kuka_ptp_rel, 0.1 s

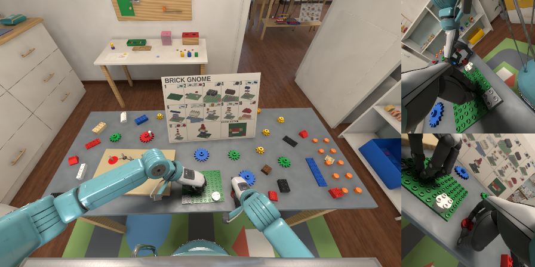R joints -10 16 -31 118 -15 -64 35, 335 -132 -1, 0 0 -100, 100 6 0, 15, tips 17 25 107, 17 67 108, 6 44 63. L joints 33 28 -62 101 56 -57 -33, 349 22 25, 1 -2 -100, -6 100 -2, 3, tips 15 -38 125, 24 -56 126, 7 -56 125. Torso joints 324. Base. Head 0 52. Camera 136 0 633, 62 0 -78, 0 -100 0

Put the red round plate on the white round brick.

R: GRIP(0.6)
R: SET_middle({middle_x 0.0, middle_y 1.0, middle_z -0.9})
L: GRIP(9.1)
